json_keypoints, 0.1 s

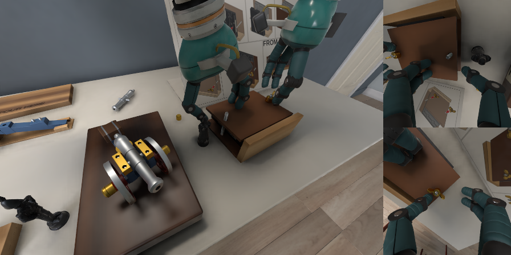R 500 -85 70, -1 1 -100, 100 5 -1, 56, tips 0 -37 145, 12 36 146, -12 36 146. L 421 26 51, 19 -26 -95, -57 76 -32, 58, tips 0 37 146, 12 -39 147, -12 -37 146. Base. Head 15 45. Camera 185 21 225, 68 18 -71, 26 -97 0
{"right": {"points": [500.6, -86.0, 190.0, 461.7, -86.8, 70.3, 537.3, -82.7, 69.7], "thumb": [0.0, -37.0, 145.2], "index": [11.5, 35.5, 146.4], "middle": [-11.5, 35.9, 146.4]}, "left": {"points": [398.9, 56.5, 165.2, 399.3, 55.3, 39.1, 443.6, -3.5, 63.7], "thumb": [0.0, 37.0, 145.8], "index": [11.5, -38.7, 147.1], "middle": [-11.5, -36.8, 146.2]}, "base": [0.0, 0.0, 0.000], "head": [0.263, 0.787]}

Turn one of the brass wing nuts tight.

{"right": {"points": [501.3, -83.8, 190.0, 462.0, -84.6, 70.4, 537.8, -80.5, 69.6], "thumb": [0.0, -36.6, 145.0], "index": [11.5, 36.2, 146.3], "middle": [-11.5, 36.2, 146.4]}, "left": {"points": [400.7, 54.5, 150.7, 400.7, 53.0, 26.7, 437.4, 4.9, 43.1], "thumb": [0.0, 36.8, 145.8], "index": [11.5, -32.7, 147.1], "middle": [-11.5, -27.5, 146.2]}, "base": [-0.1, 0.1, 0.000], "head": [0.265, 0.785]}
